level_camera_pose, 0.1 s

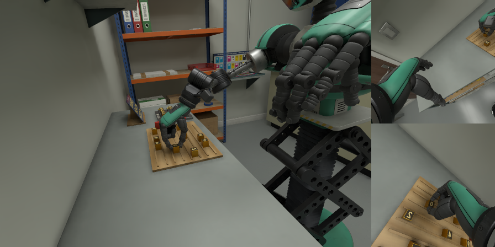R -57 282 517, 0 100 0, -97 0 -26, 6, tips 15 31 124, 16 60 125, 7 44 71, -10 40 63, -21 39 57. L 177 83 243, 0 100 0, 98 0 20, 96, tips 15 12 123, 21 -106 124, 4 -106 125, -12 -107 122, -28 -104 102. Camera 317, -3 37 93, 100 8 0
R486570379500600500403500474006t500500500i500500500m500500500r500500500l500500500 L544521311500600500598500520096t500500500i500500500m500500500r500500500l500500500

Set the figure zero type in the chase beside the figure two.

R486563380500600500403500474000t502516495i502484494m500500498r500500498l500500498
